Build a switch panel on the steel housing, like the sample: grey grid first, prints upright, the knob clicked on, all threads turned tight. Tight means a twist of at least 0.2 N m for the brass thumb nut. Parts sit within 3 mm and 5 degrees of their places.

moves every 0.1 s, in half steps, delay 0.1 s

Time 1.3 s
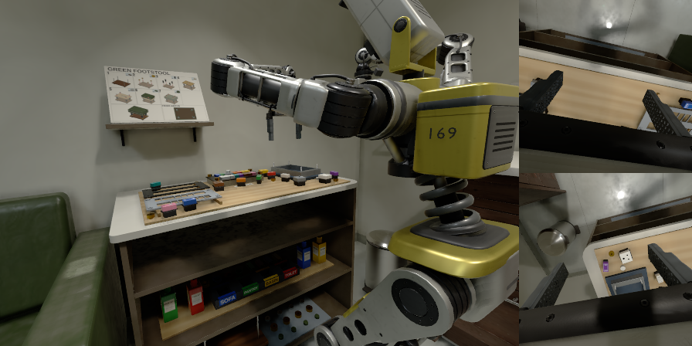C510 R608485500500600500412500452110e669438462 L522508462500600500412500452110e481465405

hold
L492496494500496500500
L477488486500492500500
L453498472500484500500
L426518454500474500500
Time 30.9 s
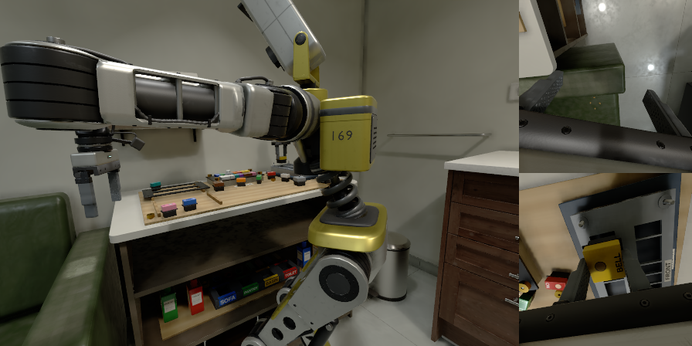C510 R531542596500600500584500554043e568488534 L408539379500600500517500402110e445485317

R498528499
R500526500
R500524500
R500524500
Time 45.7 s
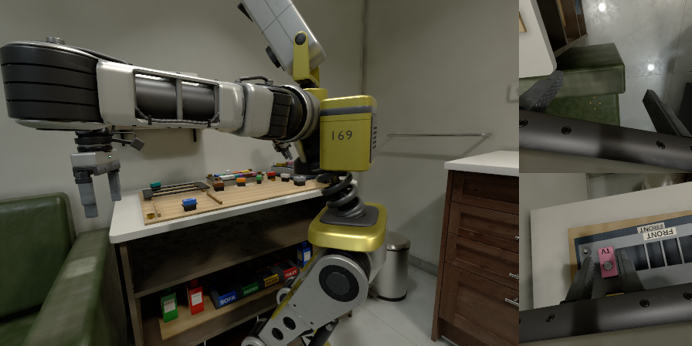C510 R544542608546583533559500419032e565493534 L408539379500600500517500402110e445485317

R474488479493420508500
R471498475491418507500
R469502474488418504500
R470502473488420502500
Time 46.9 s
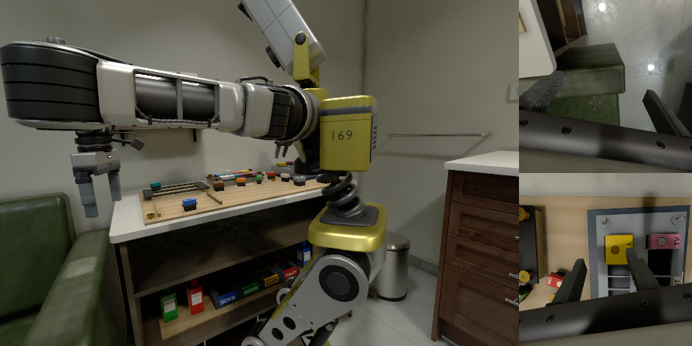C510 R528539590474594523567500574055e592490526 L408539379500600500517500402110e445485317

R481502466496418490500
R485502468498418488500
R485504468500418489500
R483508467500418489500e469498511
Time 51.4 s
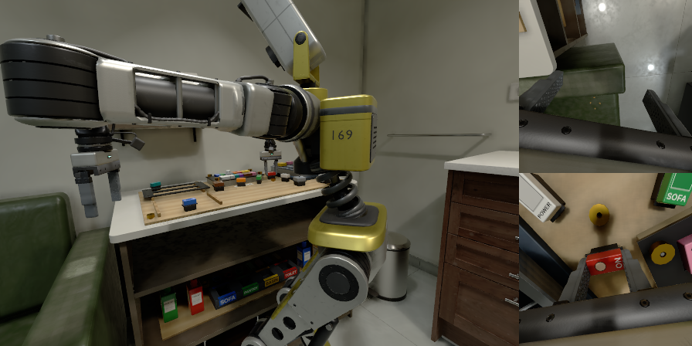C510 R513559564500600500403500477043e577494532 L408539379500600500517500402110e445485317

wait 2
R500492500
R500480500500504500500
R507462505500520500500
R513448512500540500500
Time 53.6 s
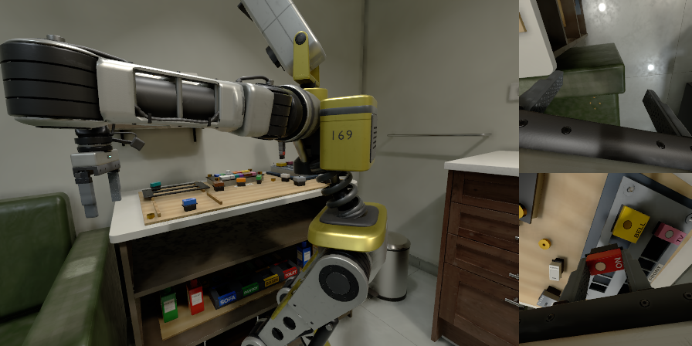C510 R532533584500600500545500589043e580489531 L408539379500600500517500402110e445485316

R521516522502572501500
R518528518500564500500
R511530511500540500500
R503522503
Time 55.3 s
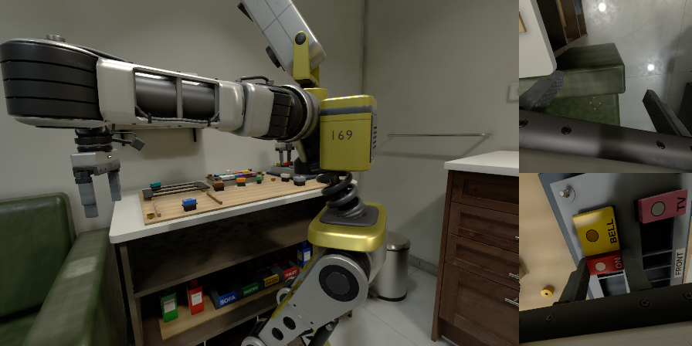C510 R536550588500600500584500554043e580492531 L408539379500600500517500402110e445485317

R500506500
hold
hold
R500500500
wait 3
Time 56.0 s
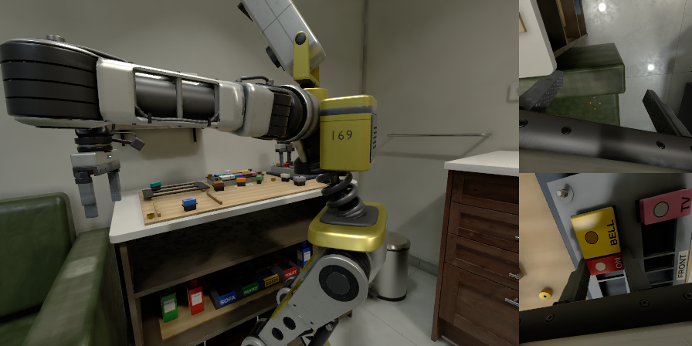C510 R536551588500600500584500554043e580492531 L408539379500600500517500402110e445485317

R500502500500500500510
hold
hold
hold
R500496500
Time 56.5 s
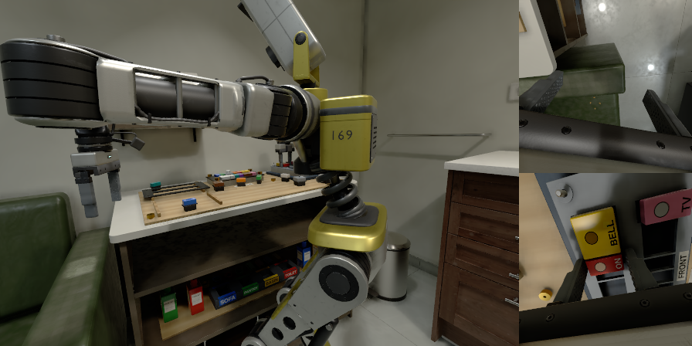C510 R536552588500600500584500554053e580492531 L408539379500600500517500402110e445485317

R500490500
R498478499
R499462497
R491452485
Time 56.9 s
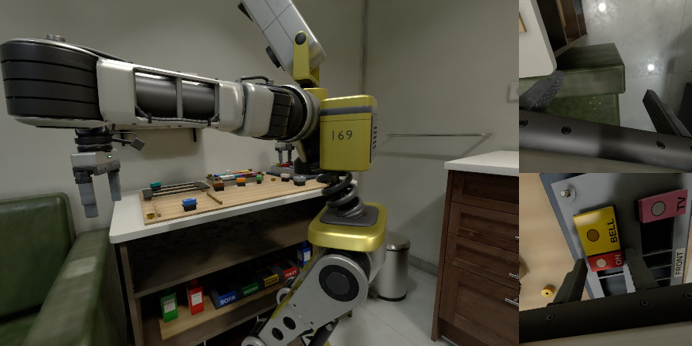C510 R536548588500600500584500554053e580492531 L408539379500600500517500402110e445485317

R469456459
R450470432500502500510
R436484413
R432496403498500499500
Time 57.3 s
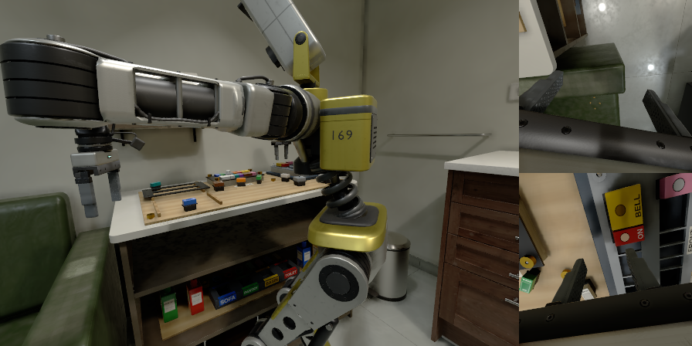C510 R528540577500600501584500554063e583491530 L408539379500600500517500402110e445485317

R427502399
R425504398
R427506399
R427506399
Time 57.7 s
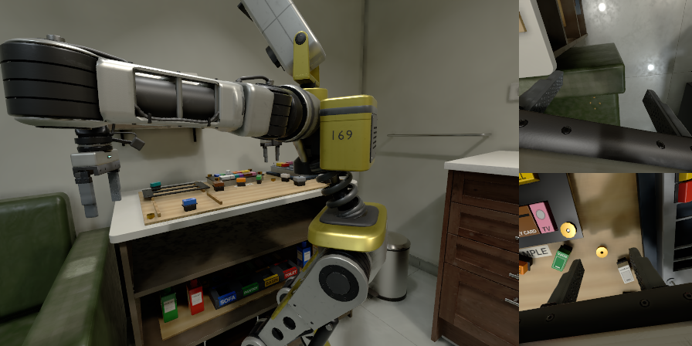C510 R512540556500600500584500554063e581491531 L408539379500600500517500402110e445485317

R427504399e453498513
R429504399
R429504399
R427506399
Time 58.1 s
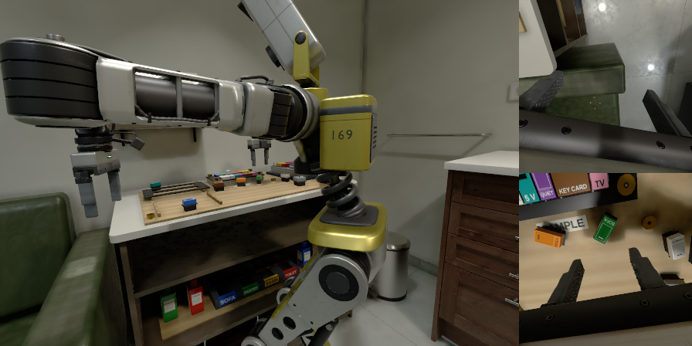C510 R497541534500600500584500554063e571491533 L408539379500600500517500402110e445485317

R426504401
R426502401
R429504399
R429504399e399498482
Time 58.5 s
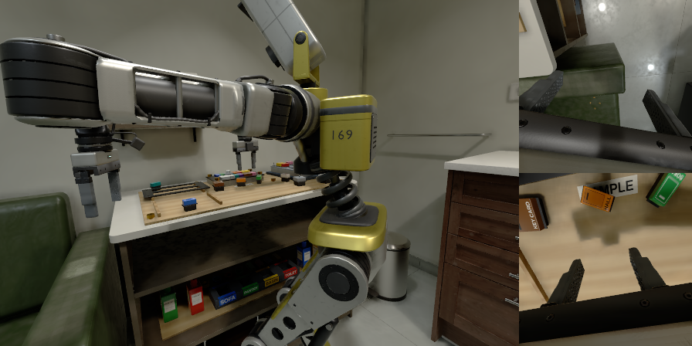C510 R481542512500600500584500554063e552493534 L408539379500600500517500402110e445485317

R427504399e397500473
R427502399e396502464 Le499502502
R429504399499502502500
R428504401
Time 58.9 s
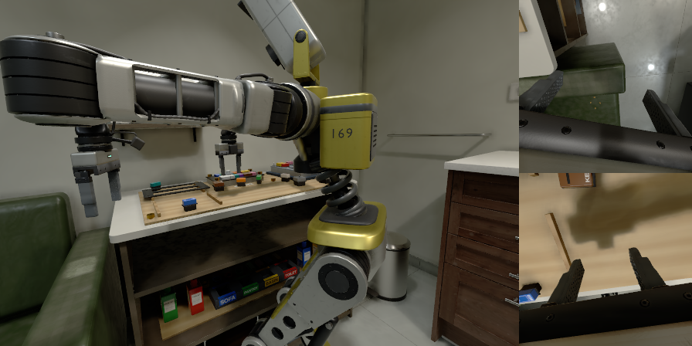C510 R467543493500600500584500554063e529494528 L408539379500600500517500401110e445484317

R426502401
R428504401
R429504399
R429506399
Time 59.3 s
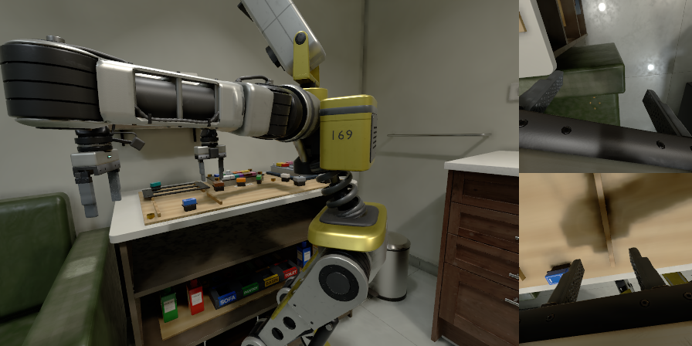C510 R450544468500600500585500553063e508494515 L408539379500600500517500402110e445485317

R431514405
R440522419
R460528445
R478526469
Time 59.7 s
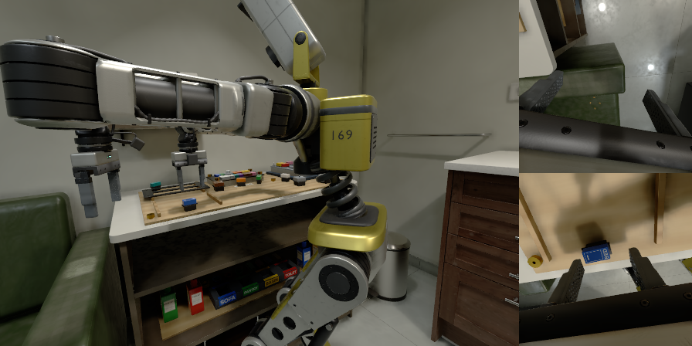C510 R436547449500600500585500553063e493495496 L408539378500600500517500402110e445485317

R491516490
hold
R499500502500500500500
R500500500
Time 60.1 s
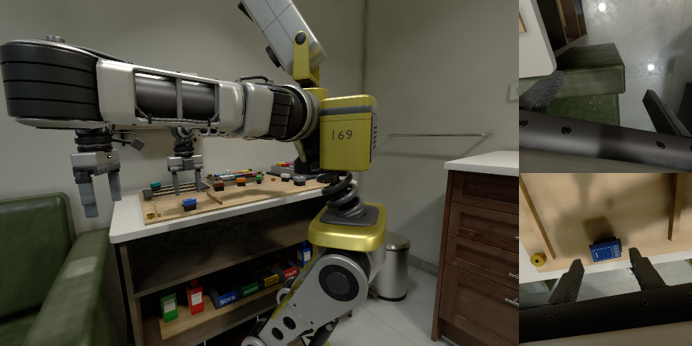C510 R434550447500600500585500553063e491497491 L408539379500600500517500402110e445485317

hold
R500506500
R503518499
R503528499
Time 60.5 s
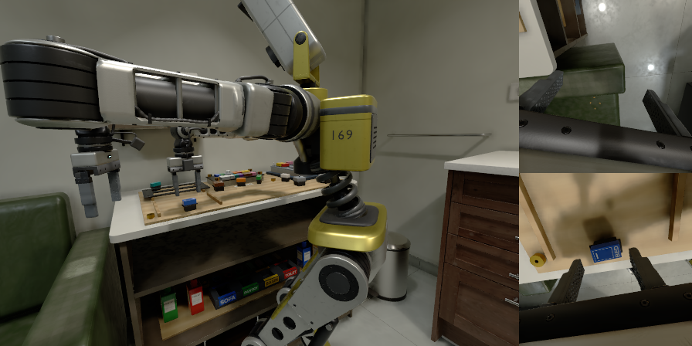C510 R434551447500600500585500553063e491497491 L408539379500600500517500402110e445485317

R501534498
R500532500
R500524500
R500514500
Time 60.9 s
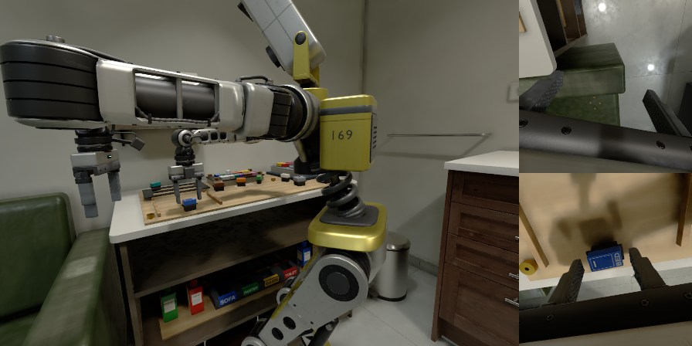C510 R435558447500600500585500553063e491500491 L408539379500600500517500402110e445485317

hold
R500502500
R500500500500500500460
R500500500500500500460
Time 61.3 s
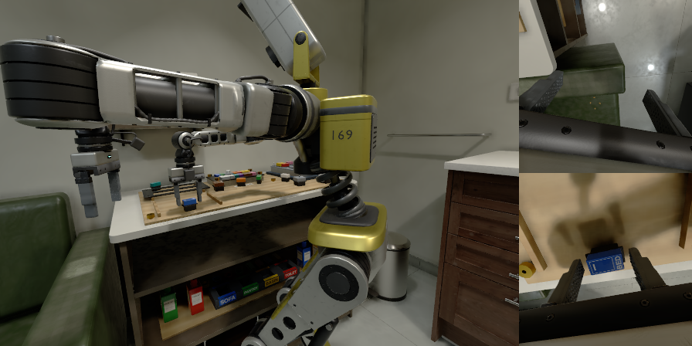C510 R435559447500600500585500553063e492501491 L408539379500600500517500402110e445485317

R500500500500500500460
R500500500500500500490
R500500500500500500490
R500500500500500500490
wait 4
R500492500
R503480503
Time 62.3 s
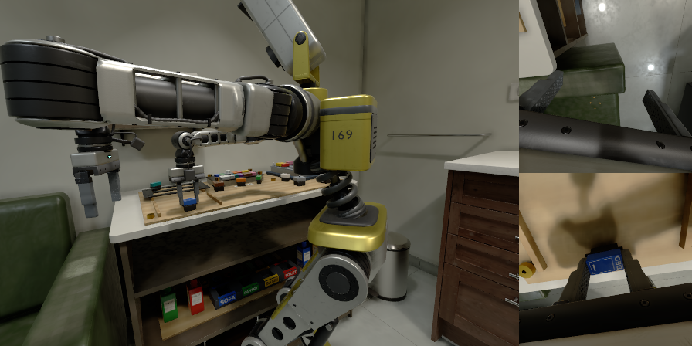C510 R435559447500600500585500553043e492501491 L408539379500600500517500402110e445485317

R513466521500498500500
R525456545500496500500
R539458572500494500500
R553466591500492500500
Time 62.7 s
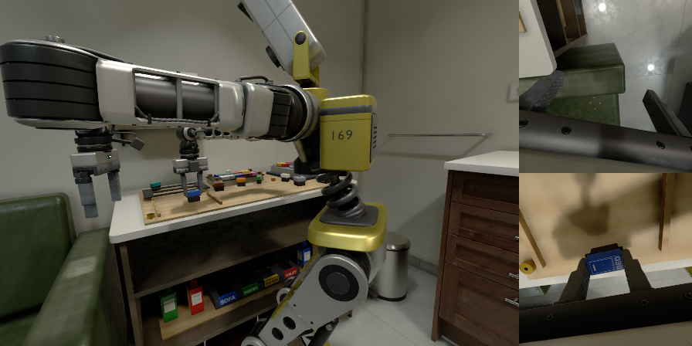C510 R438551453499600500584500555043e494498496 L408539379500600500517500402110e445485317

R560472602501490498500
R561474605499490497500
R561476605499490497500
R561478605500490500500
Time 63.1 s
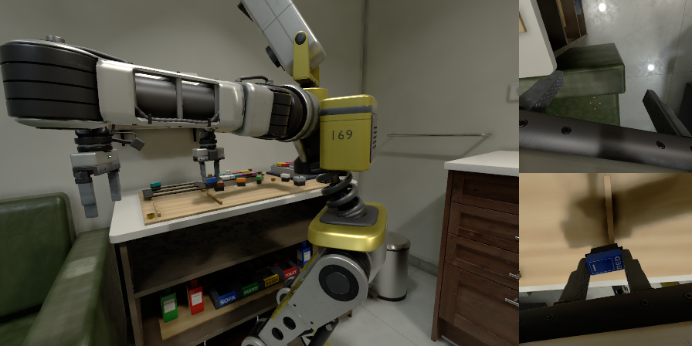C510 R449546472500600500580500560043e508495515 L408539379500600500517500402110e445485317

R561478603500490500500
R561476605501490498500
R561476605501490498500
R561478605500490500500
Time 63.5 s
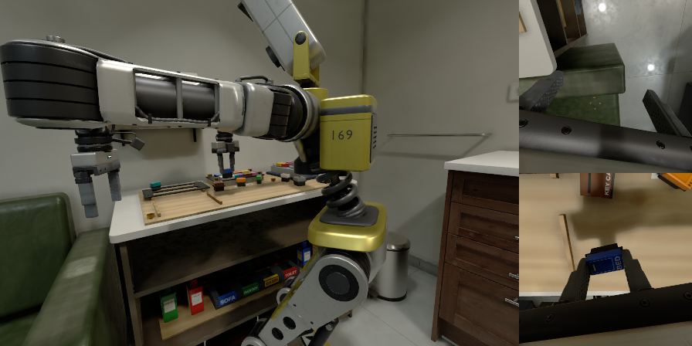C510 R464540498500600500574500567043e527493527 L408539379500600500517500402110e445485316

R561478605500490500500
R561478605501490498500
R561476605503490499500
R561476605502490501500
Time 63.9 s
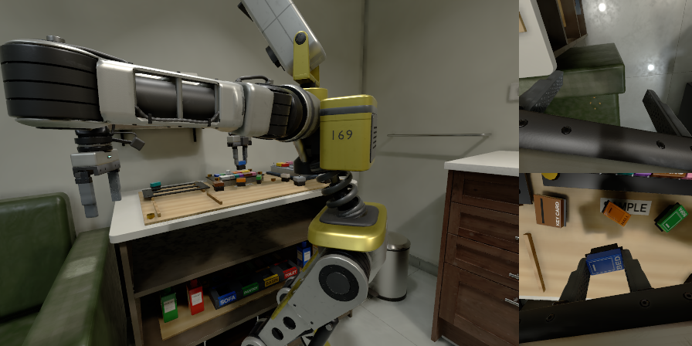C510 R478535521500600500569500572043e546491533 L408539379500600500517500402110e445485316

R561478605500490500500
R559480604500490500500
R558486602501490498500
R556494594501490498500e538492496
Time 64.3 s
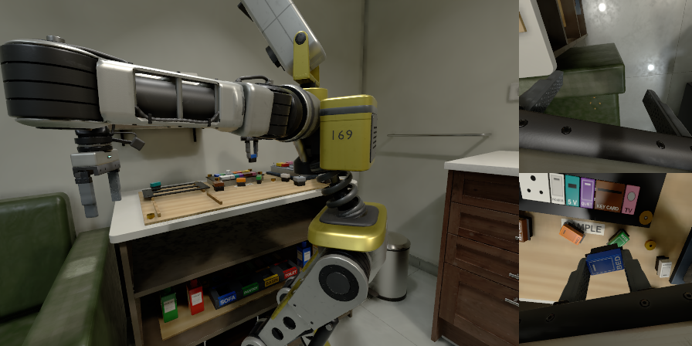C510 R489531541500600499564501577043e560490534 L408539379500600500517500402110e445485316

R541508569
R523518540502496501500
R510516517
R502506505
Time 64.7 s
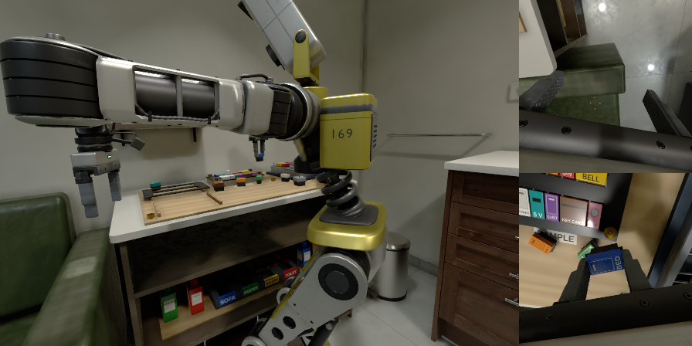C510 R499533556500600500560500580043e566489534 L408539379500600500517500402110e445485317

hold
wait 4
R498500499
hold
hold
